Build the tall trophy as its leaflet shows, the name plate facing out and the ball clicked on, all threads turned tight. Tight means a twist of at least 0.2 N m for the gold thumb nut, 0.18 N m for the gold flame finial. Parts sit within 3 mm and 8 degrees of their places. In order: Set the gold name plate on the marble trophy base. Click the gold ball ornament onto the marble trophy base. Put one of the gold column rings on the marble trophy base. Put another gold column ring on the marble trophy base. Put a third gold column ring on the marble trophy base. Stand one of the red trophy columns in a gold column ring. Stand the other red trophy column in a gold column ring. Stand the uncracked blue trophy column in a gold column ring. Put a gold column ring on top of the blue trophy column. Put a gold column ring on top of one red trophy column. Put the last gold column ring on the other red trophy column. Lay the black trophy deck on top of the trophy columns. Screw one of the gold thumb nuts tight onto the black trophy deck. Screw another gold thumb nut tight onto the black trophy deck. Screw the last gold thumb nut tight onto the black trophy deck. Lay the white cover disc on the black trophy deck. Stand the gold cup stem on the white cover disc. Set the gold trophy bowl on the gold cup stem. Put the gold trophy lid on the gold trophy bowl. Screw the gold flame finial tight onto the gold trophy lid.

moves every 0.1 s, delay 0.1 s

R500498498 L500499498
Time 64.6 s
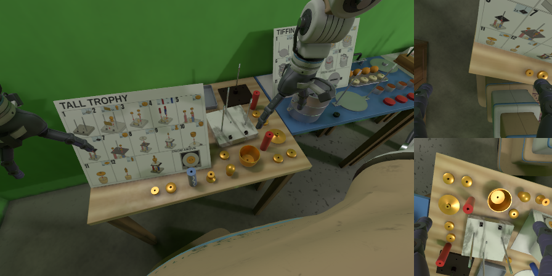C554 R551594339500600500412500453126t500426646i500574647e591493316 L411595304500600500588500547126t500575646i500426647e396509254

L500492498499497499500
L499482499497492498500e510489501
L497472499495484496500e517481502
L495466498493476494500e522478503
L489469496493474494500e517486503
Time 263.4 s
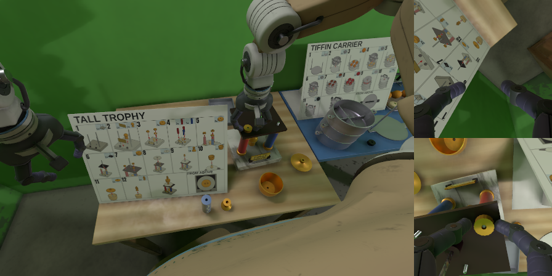C554 R531610341507600506402508482029t500477646i500523647e573515334 L424587298482598512447501415045t500531646i500470646e404497252

R499498498496441497500
R500498498497442496500e494494499
R500498498497442496500
R499498499497442497500
R499499499496442497500
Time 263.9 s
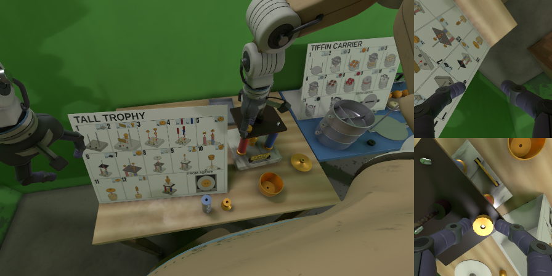C554 R531610341506600506469508405029t500477646i500523647e573513334 L424587298482598512447501415045t500531646i500470646e404497252

R500500499497454497500
R500499498499477498500e496497500
hold
hold
hold
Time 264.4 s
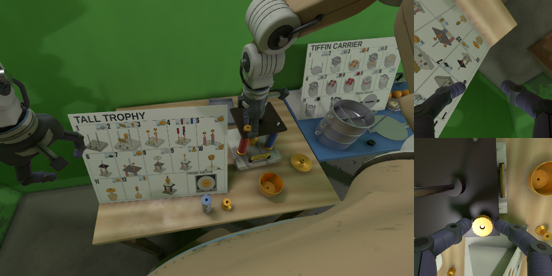C554 R531611341507600506511505401029t500477646i500522647e572512334 L424587298482598512447501415045t500531646i500470646e404497252

Rt500504500i500495500
hold
Ri500495500
Ri500497499
Rt500506498i500490496
Rt500511496i500483493
R499499499501513501500t500512495i500482493
R499498499502536503500t500513495i500482493
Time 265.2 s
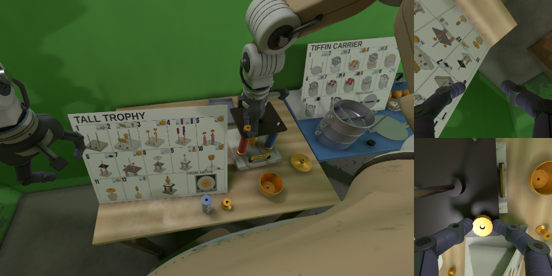C554 R531611341507600506509505401021t500480646i500518646e572513334 L424587298482598512447501415045t500531646i500470646e404497252

R500498499503552503500e501503501
R500498499504558503500
R499498499504558503500
R500498499504558503500
R500498499504559503500e499503501
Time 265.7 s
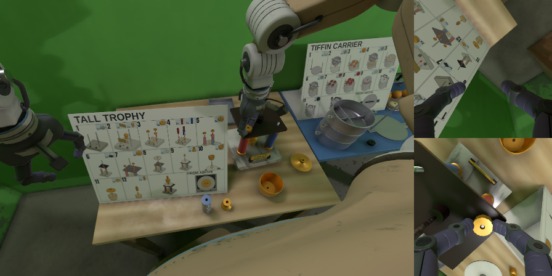C554 R531611341506600506431508428020t500481645i500518646e573515334 L424587298482598512447501415045t500531646i500470646e404497252

R500498499504559503500
R500498499504558503500
R500498499504559503500e499502501
R500498499504559504500
R500498499504558504500
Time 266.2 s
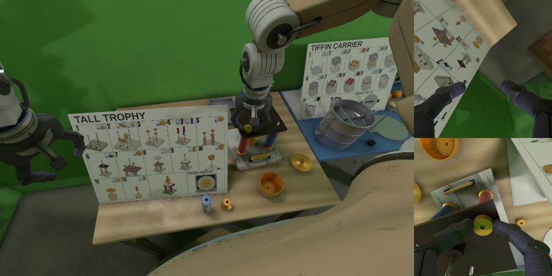C554 R531611341507600506404505527020t500481645i500518646e574516335 L424587298482598512447501415045t500531646i500470646e404497252

R500498499503545502500
R500498499502524501500
hold
hold
Rt500509497i500486495
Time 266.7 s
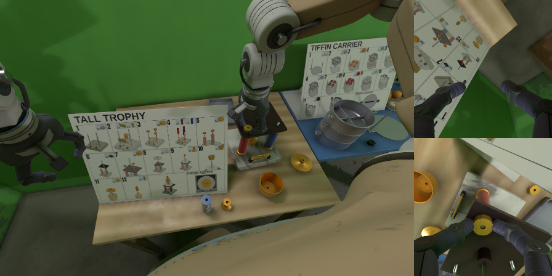C554 R531611341506600506438499579020t500481645i500518646e574518335 L424587298482598512447501415045t500531646i500470646e404497252

Rt500503499i500495498
Rt500499500i500501500
Rt500497500i500503500
R500498498
R500498498
R500498498500496500500t500501500
R500498498498476498500t500500501i500501500
R499498499497455497500t500499500e496496500
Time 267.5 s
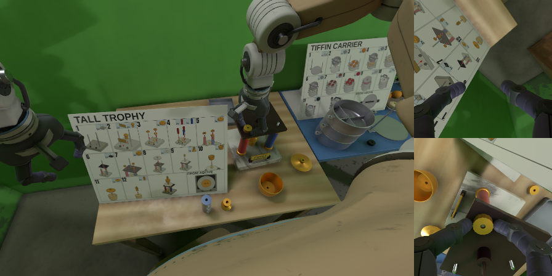C554 R531610341506600506434499575026t500479645i500521646e574518335 L424587298482598512447501415045t500531646i500470646e404497252

R499498499497444497500i500501500
R499498498497442497500t500499500i500501500e496494499
R500499498496441496500
R499498499496442496500
R500498499496441497500
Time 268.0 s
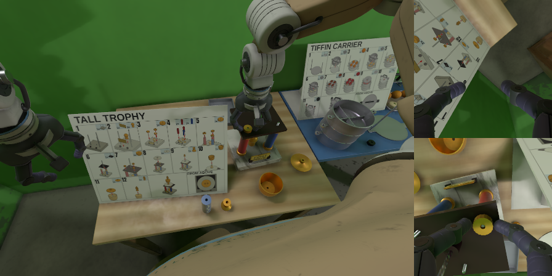C554 R531611341506600506402507482029t500477646i500522646e573516335 L424588298482598512447501415045t500531646i500470646e404497252

R500499498497442497500e497495499
R500499498497443497500
R500498498497442496500
R500499499497442496500
R499499499497445497500e495495499
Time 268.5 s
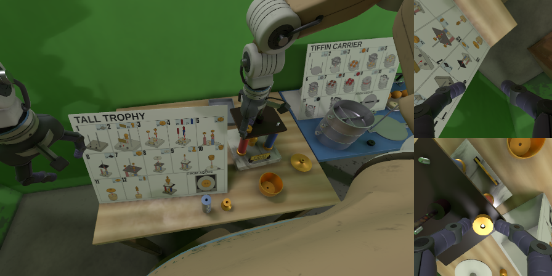C554 R531611341506600506459508409029t500477646i500522646e573514334 L424588298482598512447501415045t500531646i500470646e404497252

R499499499498465498500
R500498498499487499500
hold
hold
Rt500504500i500496500
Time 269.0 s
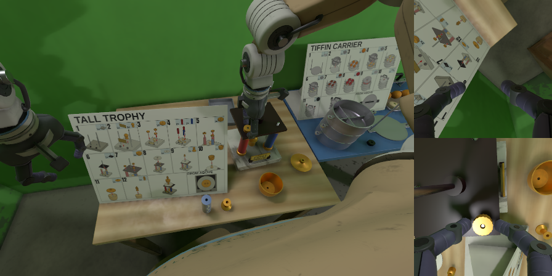C554 R531611341506600506511505401028t500477646i500522646e572512334 L424588298482598512447501415045t500531646i500470646e404497252

hold
Rt500505500i500496500
Rt500501499
Rt500506498i500491497
Rt500511496i500483494
R500499499501504500500t500513495i500481492
R500499499502524501500t500513495
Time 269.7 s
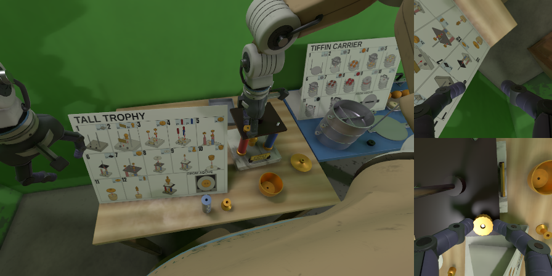C554 R531611341506600506509505401020t500481645i500518646e572512334 L424588298482598512447501415045t500531646i500470646e404497252

R500498498503546503500i500481493
R500498499504556503500
R500499499504558503500e499503501
R500498498504558503500
R500498498504557503500
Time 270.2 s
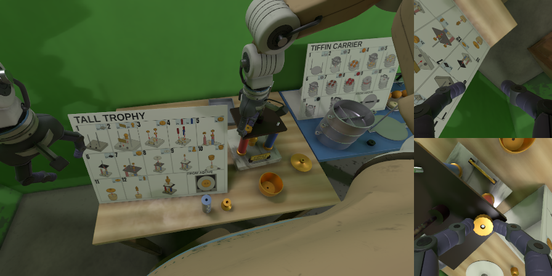C554 R531611341506600506430509429020t500481645i500518646e573514334 L424587298482598512447501415045t500531646i500470646e404497252

R500499499504558504500
R500499499504559504500e500503501
R500498498504558503500
R500498498504559503500
R500499499504558504500
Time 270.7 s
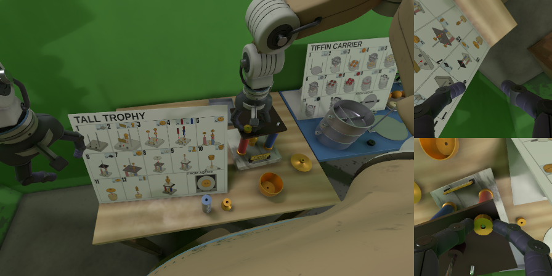C554 R531611341507600506404505527020t500481645i500518646e573516335 L424587298482598512447501415045t500531646i500470646e404497252

R500498499503554504500e500502500
R499498498502535502500
R499498498501514501500
hold
hold
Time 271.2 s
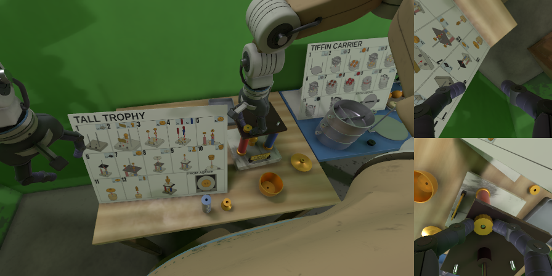C554 R531611341506600506439499579020t500482645i500518646e574517335 L424587298482598512447501415045t500531646i500470646e404497252

Rt500509497i500485495
Rt500503499i500495498
Rt500499500i500501500
R500498499t500497500i500503500
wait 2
R500498498500497499500
R500498498499479498500t500499500i500501500
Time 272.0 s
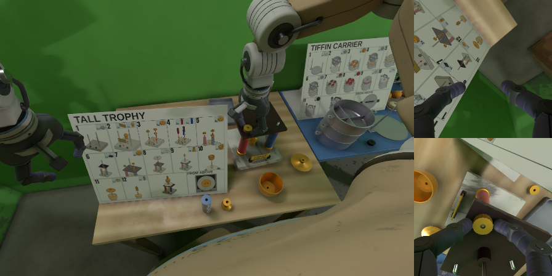C554 R531610341506600506438499578027t500478646i500521647e574517335 L424587298482598512447501415045t500531646i500470646e404497252

R499499499498460498500
R499499499497451497500i500501500
R500498498497450497500
R500498498497450497500t500499501e496494499
R500498499497449497500
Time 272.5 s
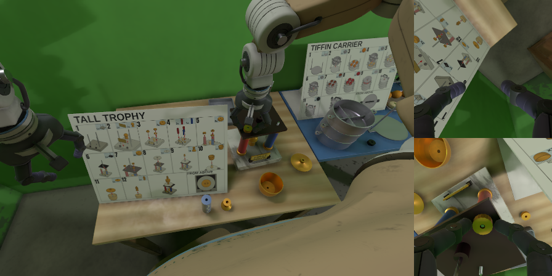C554 R531610341506600506401505514028t500478646i500522647e574516334 L424587298482598512447501415045t500531646i500470646e404497252

R499498499497449497500
R500498498497449497500
R500499498497449497500
R500499499497453497500e495495499
R499499499498471498500
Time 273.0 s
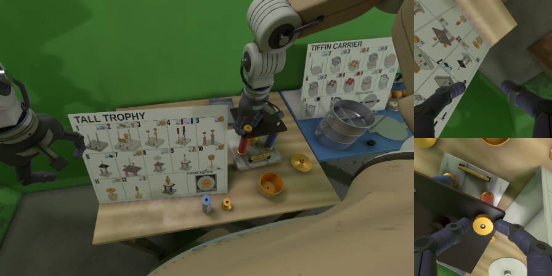C554 R531611341506600506430508429029t500477646i500522647e573514334 L424587298482598512447501415045t500531646i500470646e404497252

R499499498500489499500
R500499498
hold
Rt500506499i500496500
hold
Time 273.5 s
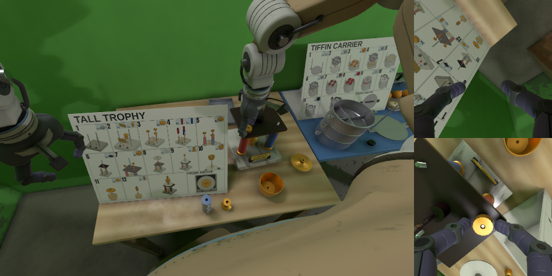C554 R531611341506600506444509417029t500477646i500522646e573513334 L424587298482598512447501415045t500531646i500470646e404497252

Rt500506500i500495500
Rt500501500i500499500
Rt500510496i500485494
Rt500520490i500471486
Rt500526486i500463479
Rt500525487i500464480
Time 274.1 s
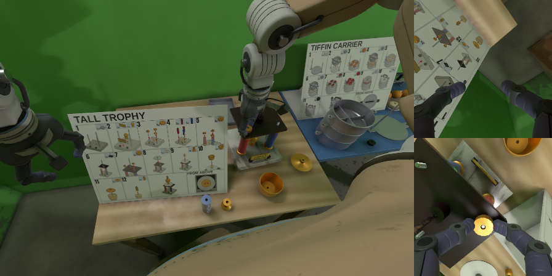C554 R531611341506600506444509418019t500483645i500518646e573514334 L424587298482598512447501415045t500531646i500470646e404497252

R499498498500502500500
R499498498501514501500
R499498498502527501500
R499497498502534502500
R499497499502536502500
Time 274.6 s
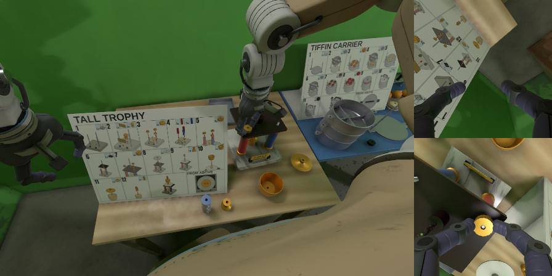C554 R531611341506600506420509440019t500483645i500518645e573515334 L424587297482598512447501415045t500531646i500470646e404497252

R500498499503536502500
R500498498503535502500
R499497498502536502500e500501501
R499497499502533502500
R499498499502521501500
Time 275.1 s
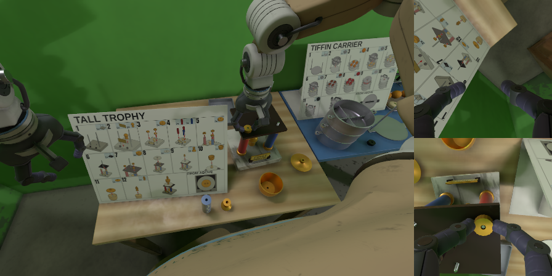C554 R531611341506600505400507495019t500483645i500518645e574517334 L424588298482598512447501415045t500531646i500470646e404497252

hold
hold
hold
R500497499500506500500
R500497499501512501500
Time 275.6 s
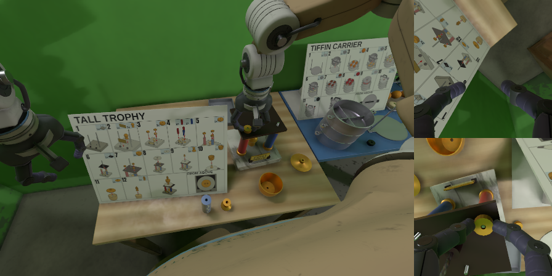C554 R531611341506600506400506508019t500483645i500518645e573517335 L424588298482598512447501415045t500531646i500470646e404497252

R499498498501514501500
R499498498501514501500
R499497499501509500500
hold
hold
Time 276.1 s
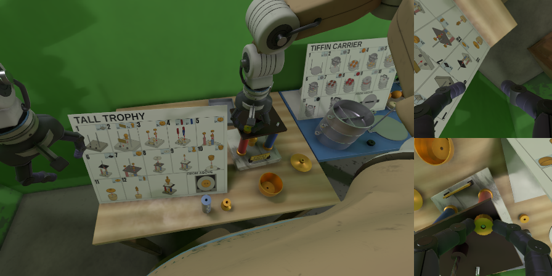C554 R531611341507600506404505527019t500483645i500518645e574517335 L424588298482598512447501415045t500531646i500470646e404497252

R500498498501507500500
R500498498501513501500
R500497498501515501500e498497499
R499497499501514501500
R499498499501509500500
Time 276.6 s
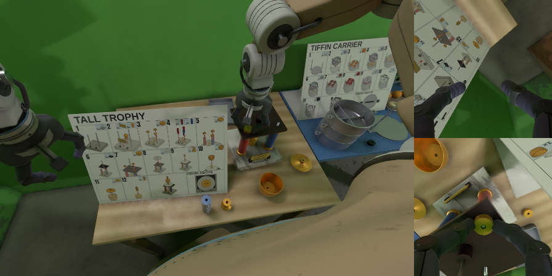C554 R531611341506600506409503542019t500483645i500518645e574517335 L424588297482598512447501415045t500531646i500470646e404497252

hold
hold
R499497498500507501500
R500497498501513501500
R500498498501515501500
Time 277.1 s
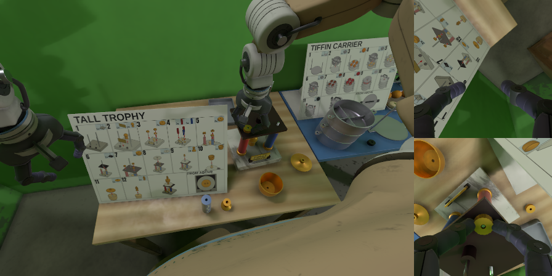C554 R531611341506600506416502554019t500483645i500518645e574517335 L424587298482598512447501415045t500531646i500470646e404497252

R499498498501514501500
R499498499501510500500
hold
hold
hold
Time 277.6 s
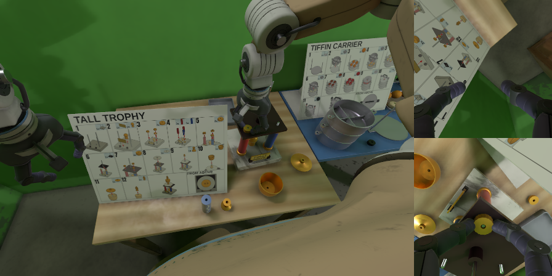C554 R531611341507600506423502564019t500483645i500518645e573517335 L424587298482598512447501415045t500531646i500470646e404497252

R499497498500507501500
R499497498501512501500
R499498498501514501500
R498498497501514501500
R497498497501509501500
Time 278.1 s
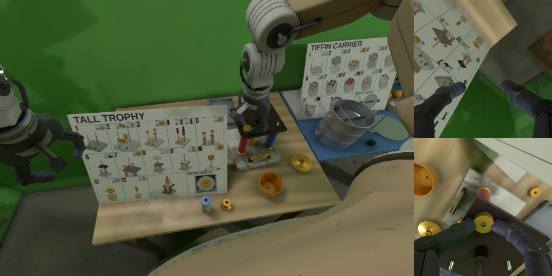C554 R531611341507600506436500577018t500483645i500518645e574518335 L424587297482598512447501415045t500531646i500470646e403497251

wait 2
Rt500519492i500473487
Rt500506498i500490497
Rt500499500i500501500
Rt500497500i500503500
R498498497
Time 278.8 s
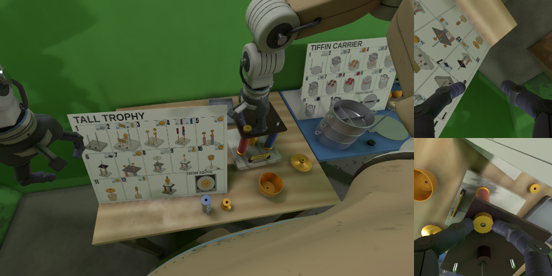C554 R531611341507600506439499579023t500480646i500519646e574518335 L424587297482598512447501415045t500531646i500470646e403497252

hold
hold
Rt500501499
hold
hold
Rt500501500
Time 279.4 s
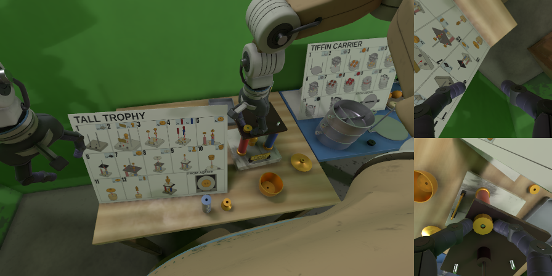C554 R531610341506600506439499579025t500479645i500521646e574518335 L424587298482598512447501415045t500531646i500470646e404497252

R500498498500497500500
R500498498498480499500
R500498499497461498500e497495499
R500499499497453497500i500499500
R499499498497455497500
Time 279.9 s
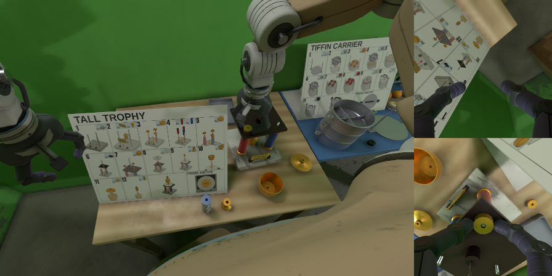C554 R531610341506600506414503550025t500480645i500521646e574517335 L424587298482598512447501415045t500531646i500470646e404497252

R499499498498471498500
R500498498499489500500
R500498499500498500500
hold
hold
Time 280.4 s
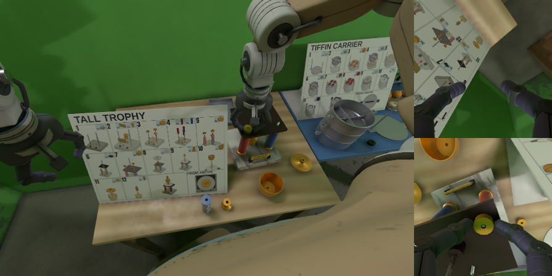C554 R531610341507600505402506517025t500480645i500521646e574516335 L424587298482598512447501415045t500531646i500470646e404497252

Rt500501500i500496499
Rt500510497i500484495
Rt500518493i500472488
Rt500521490i500469484
R500498498500501500500t500523490i500468484
R500498498501508501500t500524489i500465482
R500498498502515501500
R499498497502519501500
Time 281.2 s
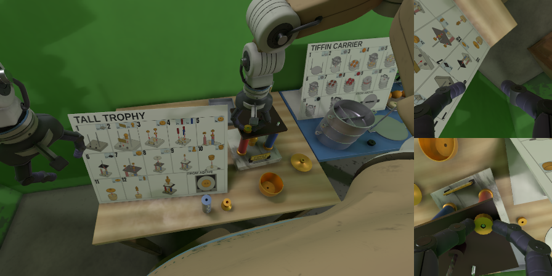C554 R531611341506600506403504525019t500482645i500518645e574517334 L424587297482598512447501415045t500531646i500470646e404497252

R499498497501518501500
R500498498501511500500
hold
R500498499500501500500
hold
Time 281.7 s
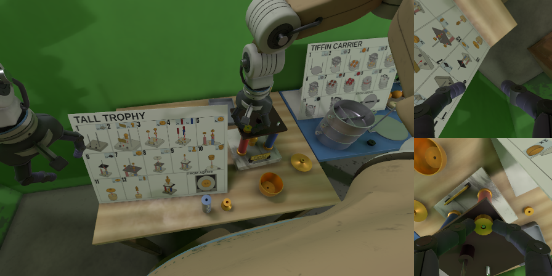C554 R531611341507600506410503544019t500483645i500518645e574517335 L424587298482598512447501415045t500531646i500470646e404497252

R500498499500501500500
R500498499501505500500
R500498499501510500500
R499498498501512501500
R499498498501512501500
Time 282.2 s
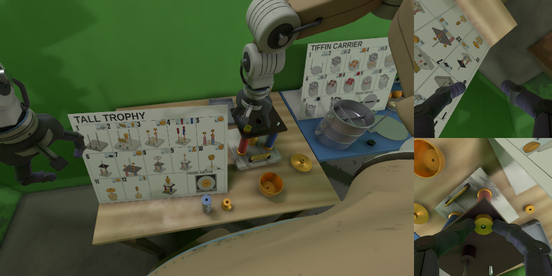C554 R531611341507600506415503552019t500483645i500518645e574518335 L424587298482598512447501415045t500531646i500470646e404497252

hold
R500498499500503500500
hold
hold
R500499498501507500500e497497500
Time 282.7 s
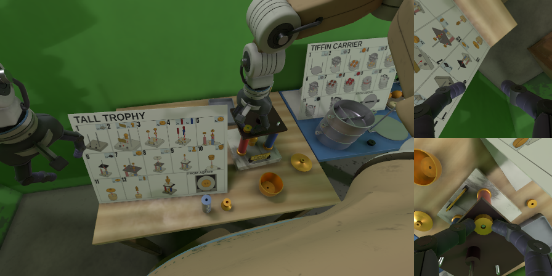C554 R531610341506600506419502559019t500483645i500518645e574518335 L424587298482598512447501415045t500531646i500470646e404497252

R500499498501514501500
R499498499501517501500
R500498499501516500500
R502498500501510500500
hold
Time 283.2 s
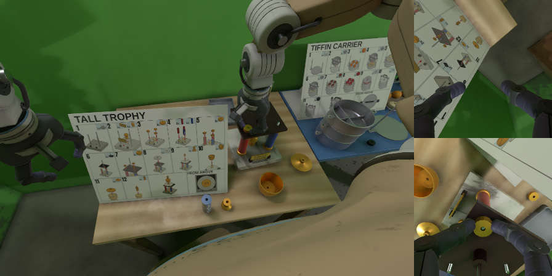C554 R531610341506600506432500574018t500483645i500517645e574517335 L424587298482598512447501415045t500531646i500470646e404497252

hold
Rt500518492i500473487
Rt500506498i500490497
Rt500499500i500501500
R502498501t500497500i500503500
Rt500495500i500504500
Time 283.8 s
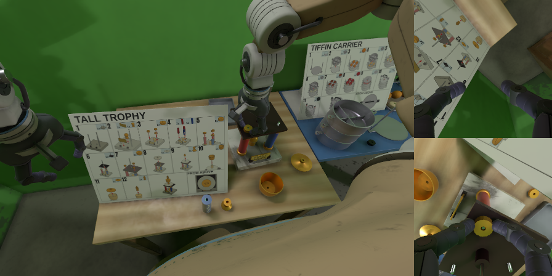C554 R531610341506600506435500576023t500481645i500520646e574518335 L424587298482598512447501415045t500531646i500470646e404497252

Rt500492500i500507500
Rt500492501i500507501
Rt500495501
hold
hold
R500496498
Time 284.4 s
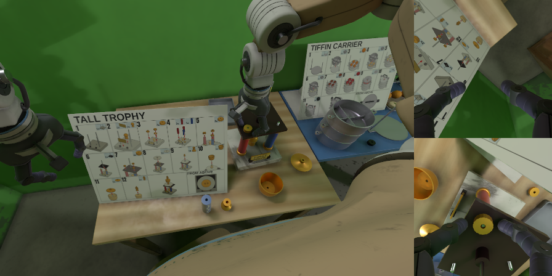C554 R531610341506600506435500576039t500472646i500527647e574518335 L424587298482598512447501415045t500531646i500470646e404497252

R499489498
R498480497e498484496
R498464497e499471491
R497451498500499500500e500462485
R496450501500493500500e499464483
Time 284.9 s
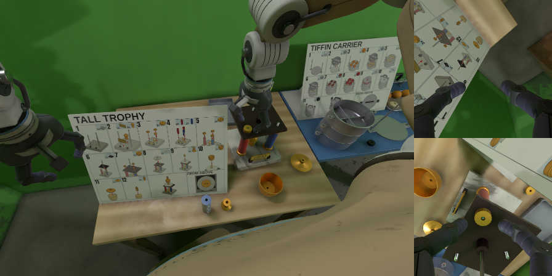C554 R530600341506600506435499576039t500472646i500528647e575506331 L424588298482598511447501415045t500531646i500470646e404497252

R495458504499485499500e498474487
R494471505499475499500e498484492
R495484505499468500500e499492496
R495491505500465500500e499496498
R494493505500465500500e499497498
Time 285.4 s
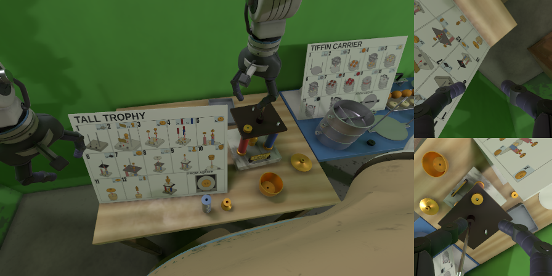C554 R528584344503600507410500544039t500472646i500528647e576498326 L424588298482598512447501415045t500531646i500470646e404497252

R494494505500465500500e497498499
R493495506499465500500e497499500
R493497506499464500500e495499501
R493499506500465500500
R493499506500465500500
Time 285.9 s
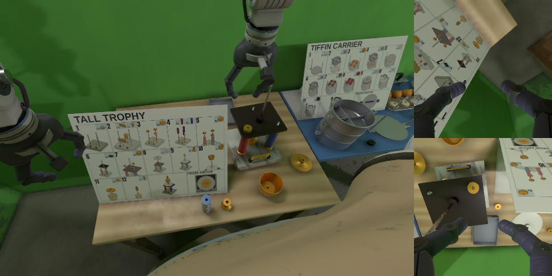C554 R524582347499600506402500481039t500472646i500528647e575497326 L424587298482598512447501415045t500531646i500470646e404497252

R493500507500464500500
R493500507500465500500
R493500507500465500500
R493500506500465499500
R493500506500464499500
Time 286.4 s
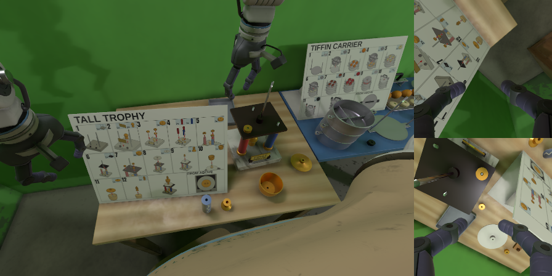C554 R521583352496600503433499426039t500472646i500528647e571497327 L424588298482598512447501415045t500531646i500470646e404497252

R492500506501464500500e489505505
R493500506501464500500
R493500507500464500500
R493500507500465499500
R493500506501465499500e484503502
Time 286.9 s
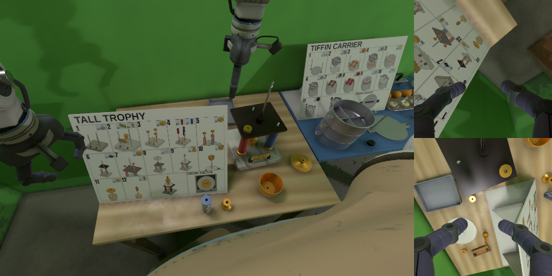C554 R517584356495600500493499400039t500472646i500528647e565498328 L424588298482598512447501415045t500531646i500470646e404497252

R492500506501464500500e485507504
R493501506501465500500e485506504
R493502506501465499500
R494504505501465499500e484506503
R494505505501464500500e486507503
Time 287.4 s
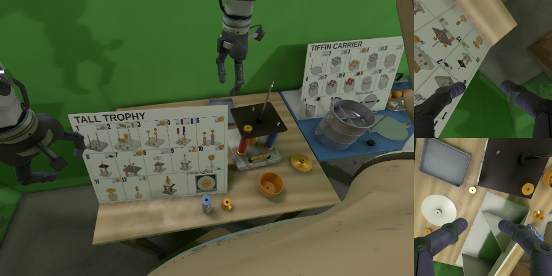C554 R514585360497600498549500413039t500472646i500528647e559500329 L424588298482598512447501415045t500531646i500470646e404497252

R495506504501464500500e487509504
R496506503501464500500
R496507502501465500500
R496508502501465500500e491508503
R497508502502465500500e493511505
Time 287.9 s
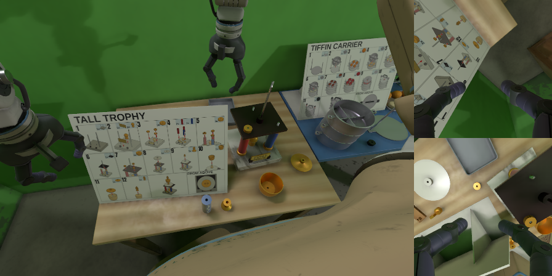C554 R511589363499600498594500467039t500472646i500528647e553503330 L424588297482598512447501415045t500531646i500470646e404497252

R498509501502464500500e494510504
R498509501501464500500e494509503
R498509500501465500500e494509503
R498508500501466500500e496509503
R498511501501466501500e496511504
